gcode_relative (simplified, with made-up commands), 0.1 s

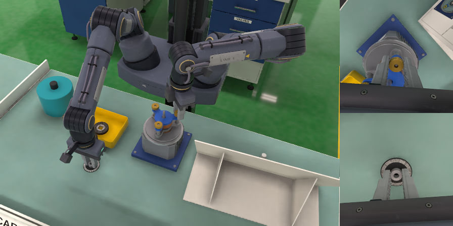R 611 -80 17, -1 0 -100, 1 -100 0, 18. L 418 154 175, 0 1 -100, 74 68 0, 24. Base. Camera 1066 335 916, -64 -21 -74, -36 93 4

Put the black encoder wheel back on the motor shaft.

T1 G91 G1 X0.0 Y0.0 Z0.0 A0.0 B0.0 C0.0 S0.2
T2 G91 G1 X1.0 Y0.7 Z0.0 A0.1 B-0.1 C-3.2 S33.6
